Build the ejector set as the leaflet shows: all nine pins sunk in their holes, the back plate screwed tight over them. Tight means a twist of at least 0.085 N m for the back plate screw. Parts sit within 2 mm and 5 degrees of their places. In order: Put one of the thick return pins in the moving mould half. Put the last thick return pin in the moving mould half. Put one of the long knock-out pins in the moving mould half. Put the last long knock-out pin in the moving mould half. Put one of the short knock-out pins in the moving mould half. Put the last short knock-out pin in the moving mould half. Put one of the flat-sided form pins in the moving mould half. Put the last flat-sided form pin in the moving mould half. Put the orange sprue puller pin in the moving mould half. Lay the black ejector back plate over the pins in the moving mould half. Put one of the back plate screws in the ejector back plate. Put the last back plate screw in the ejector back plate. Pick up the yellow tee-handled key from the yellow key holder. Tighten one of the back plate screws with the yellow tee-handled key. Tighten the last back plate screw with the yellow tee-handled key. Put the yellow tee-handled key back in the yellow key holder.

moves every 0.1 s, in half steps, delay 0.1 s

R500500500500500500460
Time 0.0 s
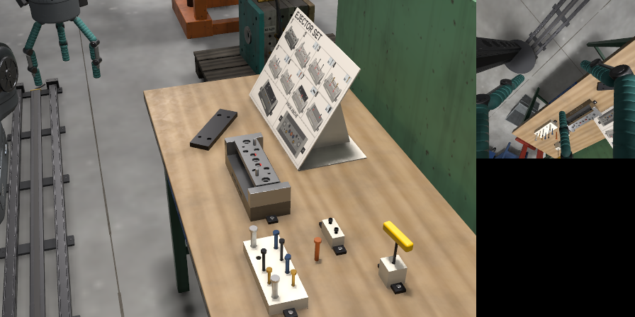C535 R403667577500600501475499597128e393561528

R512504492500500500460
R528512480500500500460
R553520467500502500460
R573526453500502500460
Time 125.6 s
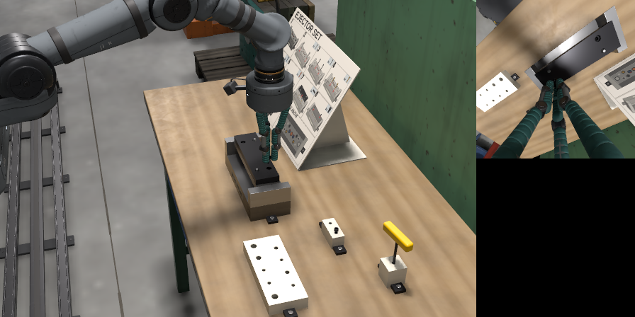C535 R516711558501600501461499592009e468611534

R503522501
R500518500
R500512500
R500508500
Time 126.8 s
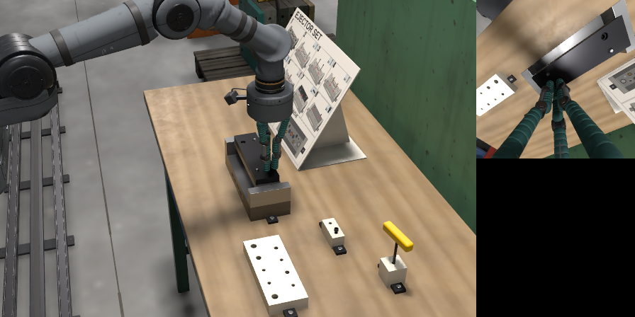C535 R516717558501600501461499592009e469615534

R500500500500500500507
hold
hold
hold
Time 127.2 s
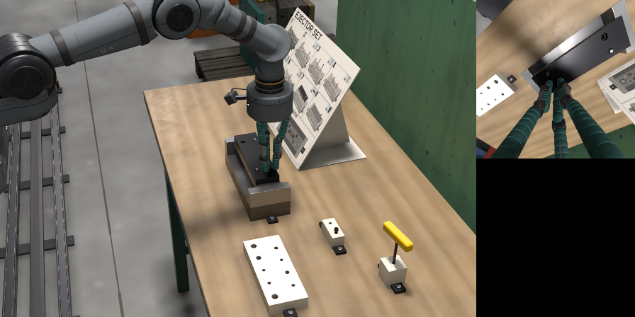C535 R516717558501600501461500592016e469615534

R502496499
R501478497
R507460492500500500508
R527460468500496496500
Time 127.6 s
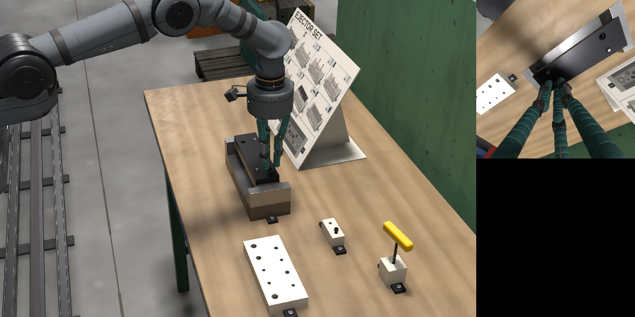C535 R516715558501600501461499592016e469614534

R549470440502490490500
R563486422502490490500
R569496420502490490500
R568502422501490488500
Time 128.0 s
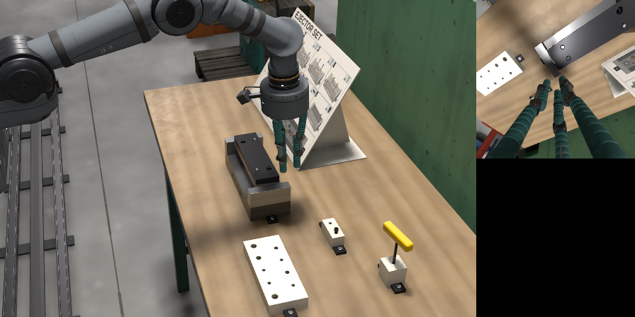C535 R525708547506600502456501590024e471610526

R566500423501488488500
R567502421501488488500
R567506421500490487500
R555530437500492487500
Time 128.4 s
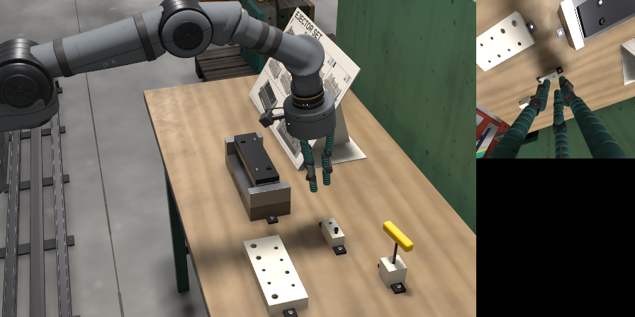C535 R542709527515599504448505585024e477615513

R538554458499492489500
R520566482499492489500
R509564496500492491500
R502552504499494494500
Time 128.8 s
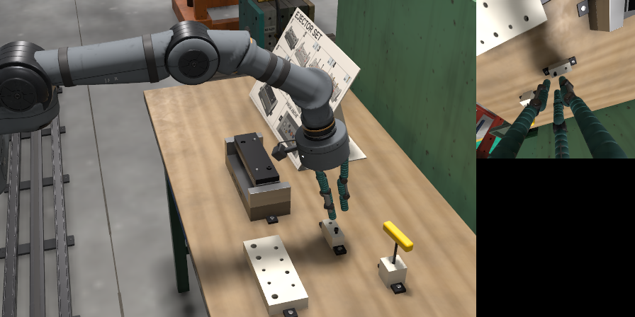C535 R549718519522598505444509582024e479624506

R500536504500498496500
R499520503
R500510500
hold
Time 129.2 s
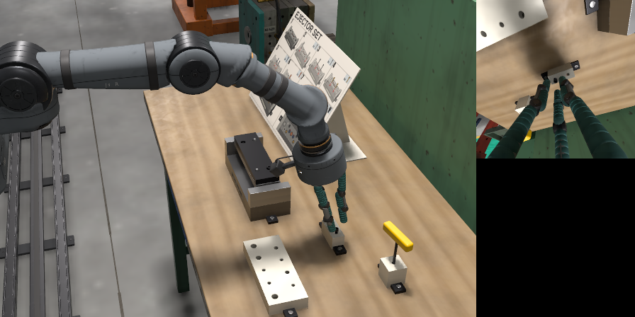C535 R549727519524597505442510581024e480628506

hold
R503514501
R507526501
R507528501
